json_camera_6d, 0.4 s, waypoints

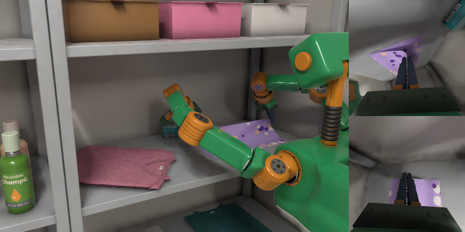R 395 13 1327, 41 59 70, 42 56 -72, 2. L 98 58 1182, 44 56 70, -42 -56 71, 2. Camera 453, -1 -96 -28
{"right": {"position": [0.395, 0.013, 1.327], "rotation": [0.810, -0.586, 0.016, 0.418, 0.559, -0.716], "gripper": 0.002}, "left": {"position": [0.098, 0.058, 1.182], "rotation": [-0.790, 0.613, 0.010, -0.425, -0.558, 0.713], "gripper": 0.002}}

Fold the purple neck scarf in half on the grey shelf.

{"right": {"position": [0.393, 0.017, 1.331], "rotation": [0.811, -0.585, 0.017, 0.420, 0.561, -0.714], "gripper": 0.000}, "left": {"position": [0.096, 0.061, 1.187], "rotation": [-0.790, 0.613, 0.008, -0.427, -0.559, 0.710], "gripper": 0.000}}
